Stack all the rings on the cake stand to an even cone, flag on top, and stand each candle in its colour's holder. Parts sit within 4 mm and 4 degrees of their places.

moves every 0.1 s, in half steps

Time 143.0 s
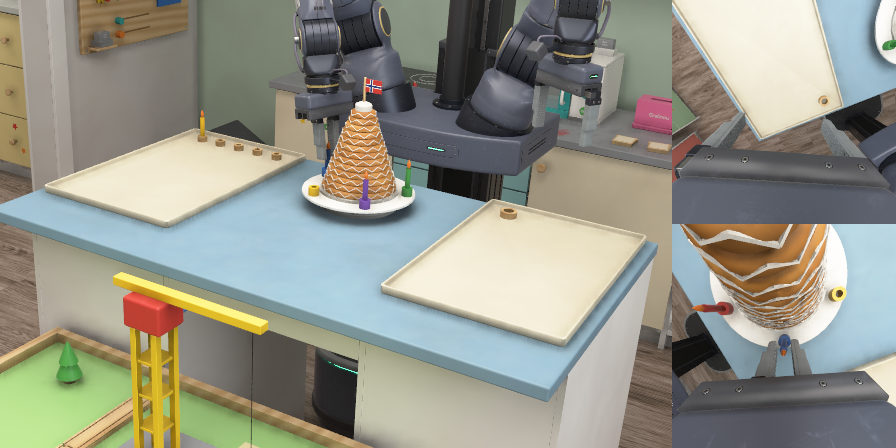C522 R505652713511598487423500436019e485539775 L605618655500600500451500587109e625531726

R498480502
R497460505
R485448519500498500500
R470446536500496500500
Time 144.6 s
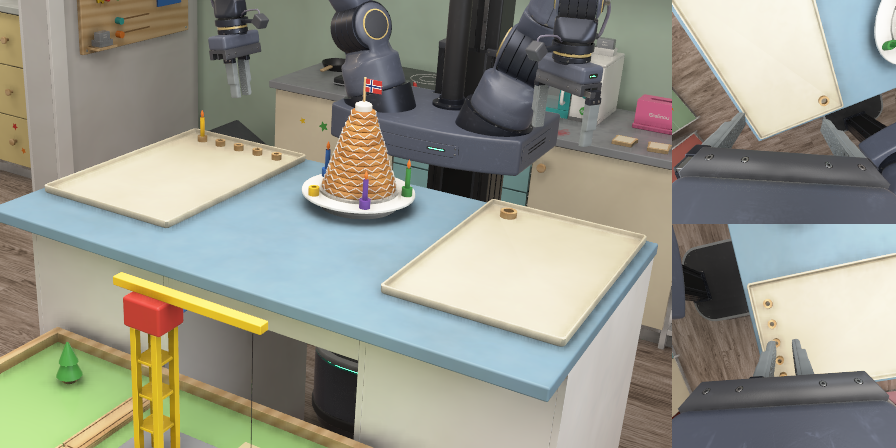C522 R456635759515598489442500419022e485531817 L604618655500600500451500587109e625531726

R417524577500488500500
R421530575500488500500
R433534564
R449534553500494502500
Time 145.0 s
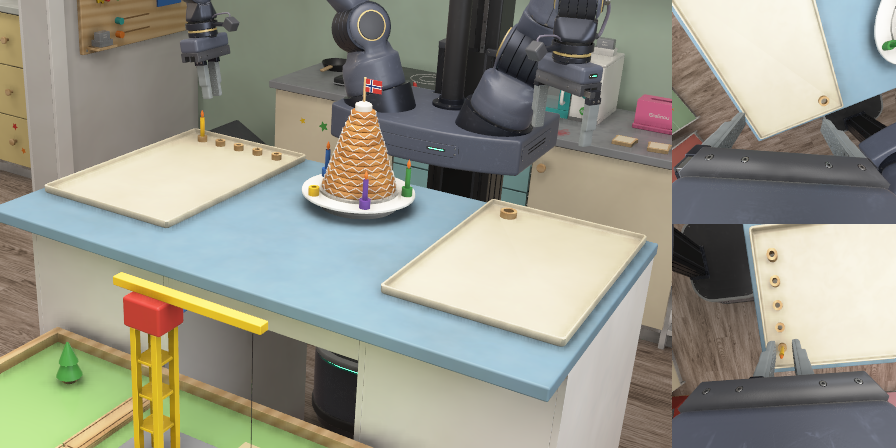C522 R440641774516598490448500414022e479534817 L604617655500600500451500587109e625531726

R466530535
R483524520
R493514507
R498506502
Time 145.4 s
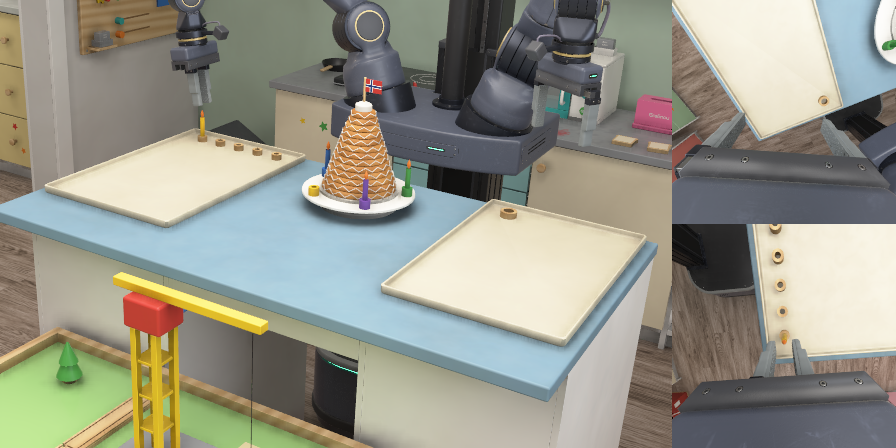C522 R435647779516598491450500414022e475536816 L604617655500600500451500587109e625531726

hold
R500500502
hold
hold
R502520502
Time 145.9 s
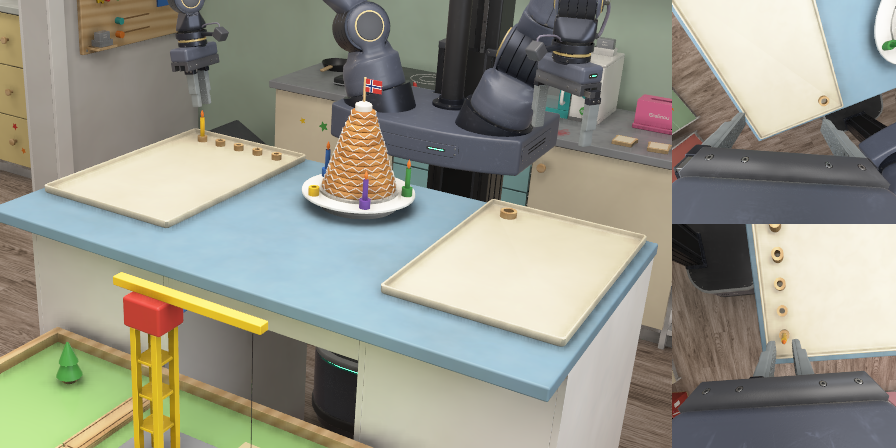C522 R435647779515598491450500414022e475536816 L604617655500600500451500587109e625531726

R504542501
R504548501502500500500
R502540502
R500528502
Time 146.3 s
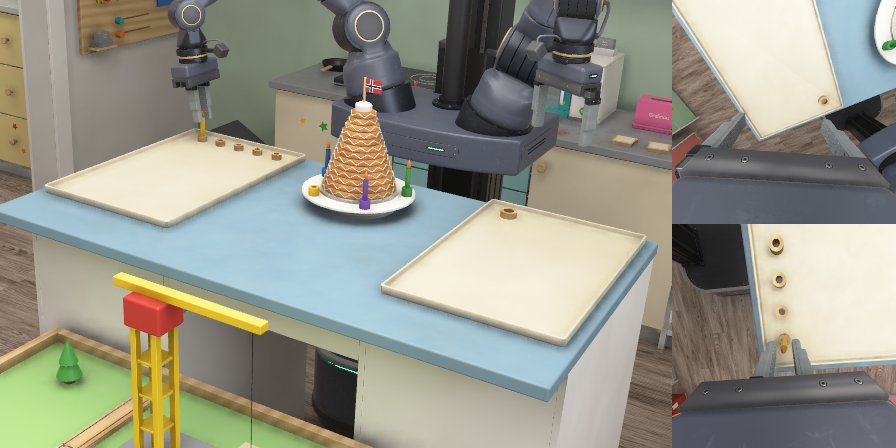C522 R435657779515598492450501414022e470540814 L604617655500600500451500587109e625531726

R500518502
R500508502
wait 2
R502498500500500500485
hold
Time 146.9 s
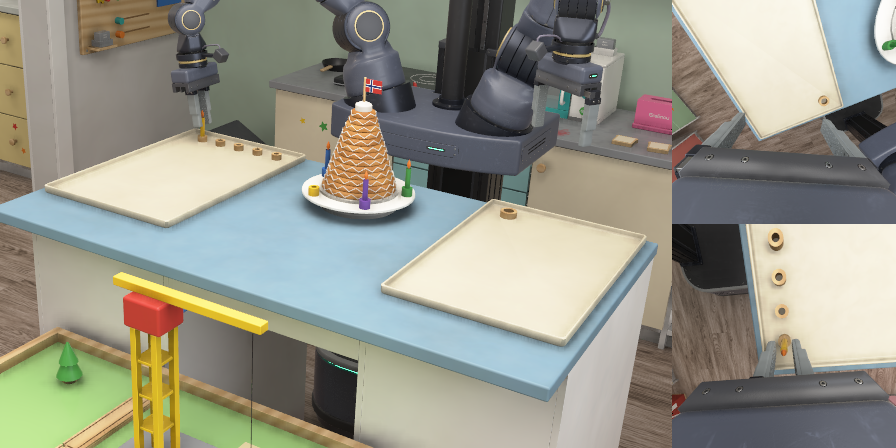C522 R435659779515598492450501414022e468541813 L604617655500600500451500587109e625531726

hold
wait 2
R500498502500500500497
hold
hold
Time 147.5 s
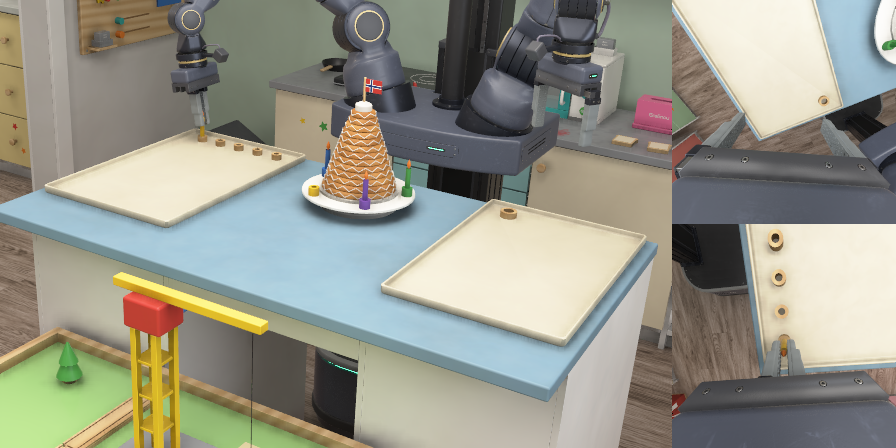C522 R435658779516598492450501414008e468541813 L604617655500600500451500587109e625531726

R502498502
R502486502
R500472502
R500458500
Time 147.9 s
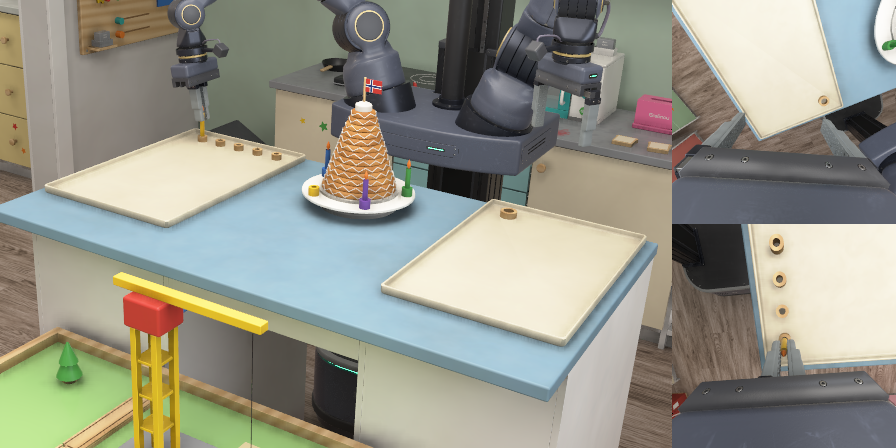C522 R435655779515598492450501414008e470540814 L604617655500600500451500587109e625531726

R506454497
R520464476498496500500
R537480452500492500500
R552490431500486500500
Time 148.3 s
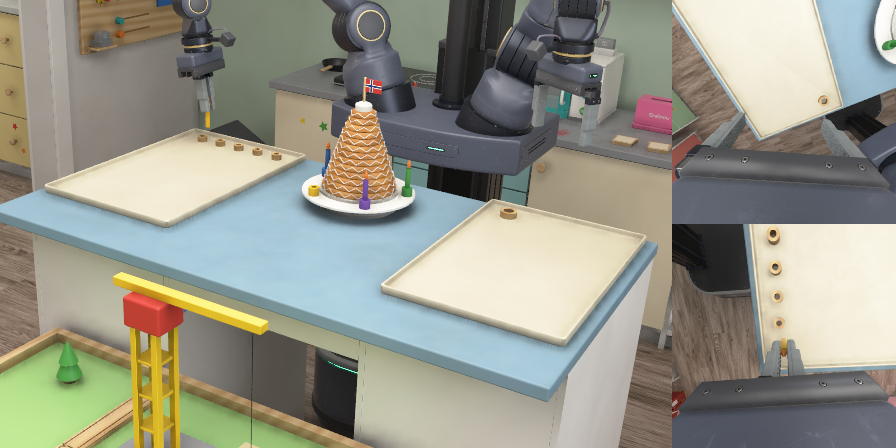C522 R440649773516598492453501412008e474537814 L604617655500600500451500587109e625531726

R560492419500482500500
R565492414500478500500
R566492412500478500500
R563492414498478500500
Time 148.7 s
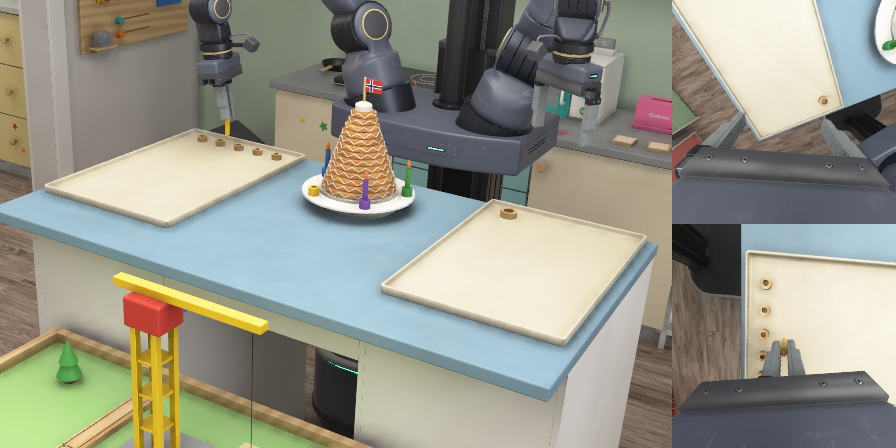C522 R453647754516599495467501406008e474537808 L604617655500600500451500587109e625531726

R564492412498474500500
R563492416500474500500
R565492416500474500500
R563490414500474498500
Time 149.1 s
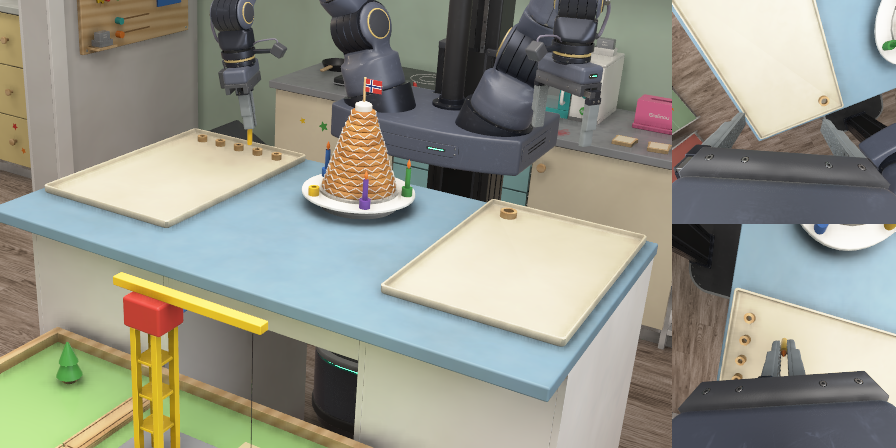C522 R467646736517599498486500401008e473538798 L604618655500600500451500587109e625531726

R560490413498474498500
R558494413498476500500
R559496415500476500500
R560496413500476500500
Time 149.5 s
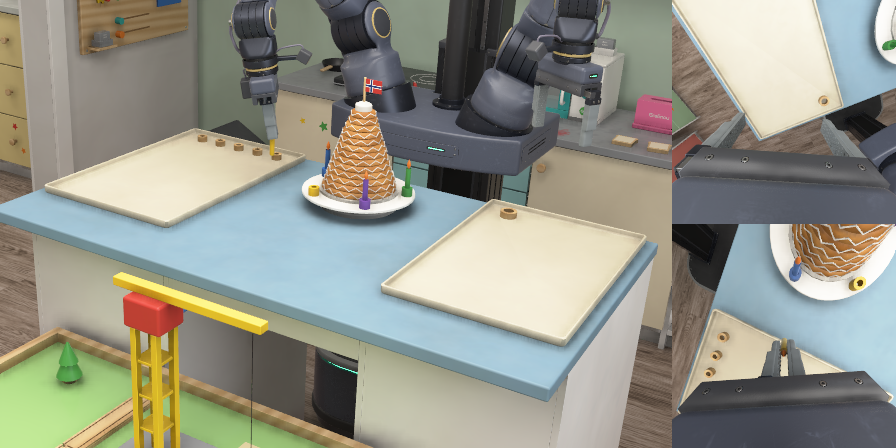C522 R479644717518598501504501400008e473543784 L605618655500600500451500587109e625531726

R558496413500476500500
R560494411498476500500
R558496413498478500500
R550498425498484500500
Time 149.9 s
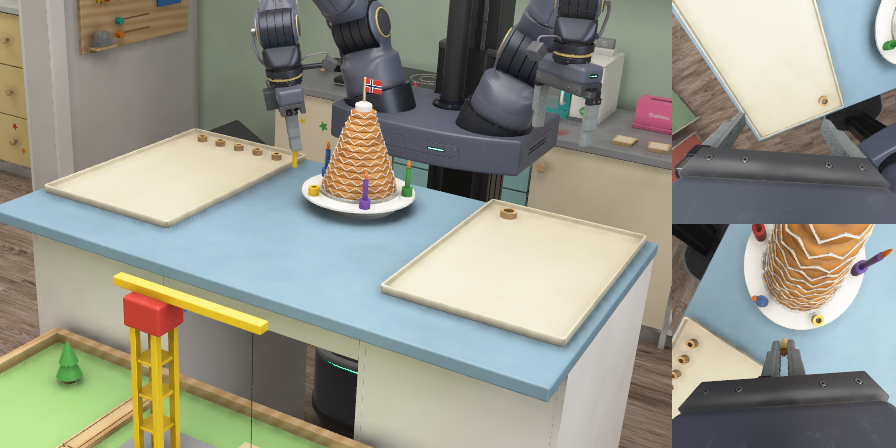C522 R491644699517598504520500402008e476549768 L605618655500600500451500587109e625531726

R546498434500486500500
R535498448500492500500
R527498462498496500500
R519500472
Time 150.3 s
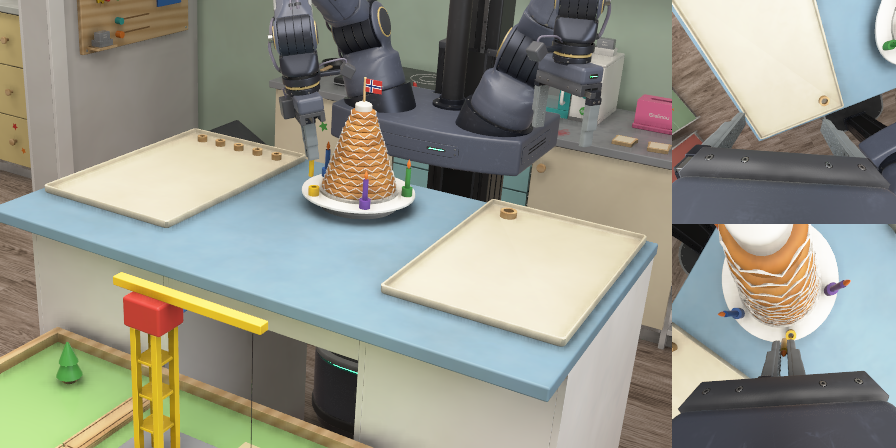C522 R499644688516599505525500403008e481555758 L605618655500600500451500587109e625531726

R513502481
R508506490
R502506498
R498508502
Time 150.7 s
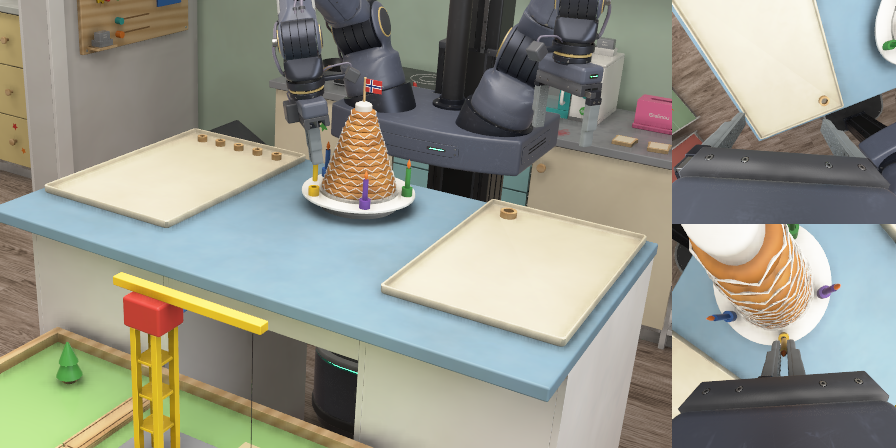C522 R500645686516599504525500403008e482557755 L605618655500600500451500587109e625531726

hold
hold
R500500502
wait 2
R499510504
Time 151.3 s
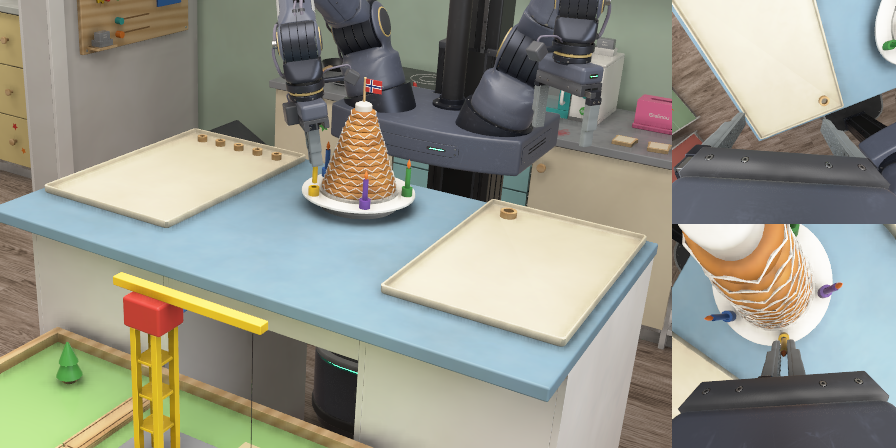C522 R500646686516599504525500403008e482557755 L605618655500600500451500587109e625531726

R499522504500500498500
R498526502
R498520502
R498514502
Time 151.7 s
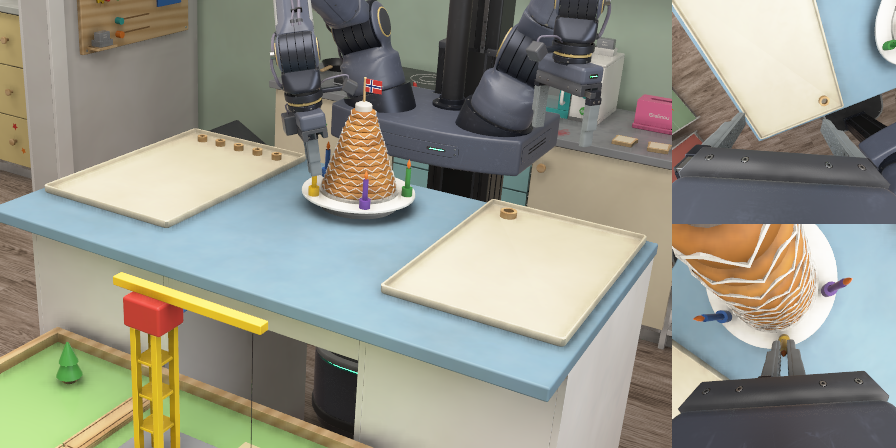C522 R500651686517598504525500403008e481559754 L605618655500600500451500587109e625531726

R500510502500500500511
R500504502
hold
hold
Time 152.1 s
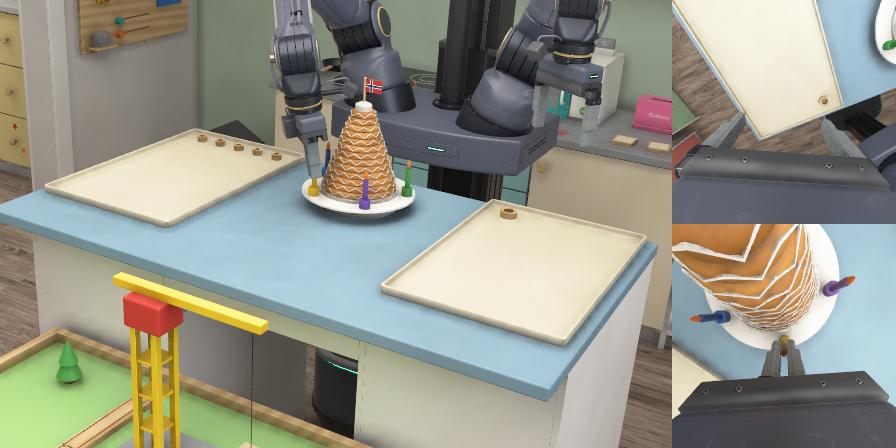C522 R500652686517598504525500403012e481560754 L605618655500600500451500587109e625531726

hold
hold
R500496502
R500480502
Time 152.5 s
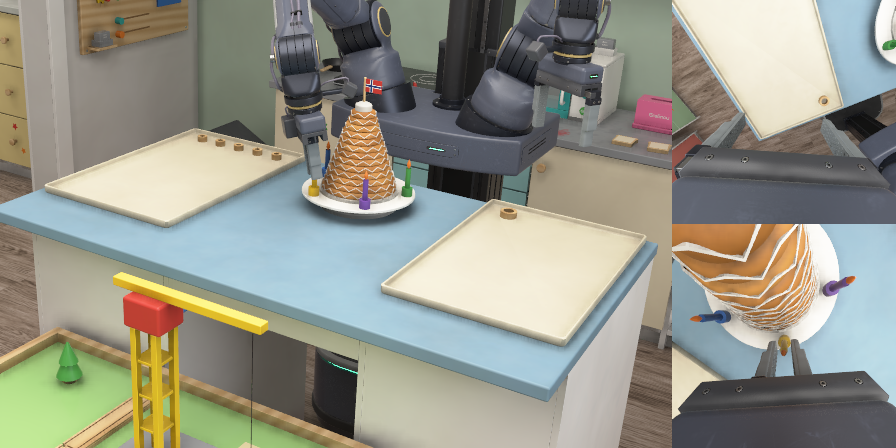C522 R500652686517598505525500403019e481560754 L605618655500600500451500587109e625531726

R499460504
R496440509500508502500
R489432518499516504500
R477432541499526504500
